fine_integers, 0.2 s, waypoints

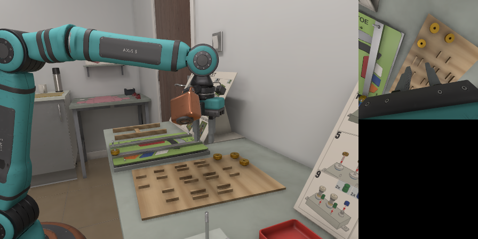R 567 -494 90, 0 0 -100, 35 -94 0, 36. Camera 112 -980 310, 58 78 -24, 79 -61 -4
56681,-49394,9008,-30860,-5648,-14,3588

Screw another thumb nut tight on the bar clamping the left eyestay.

64029,-57202,6970,-29480,-10907,-56,3588
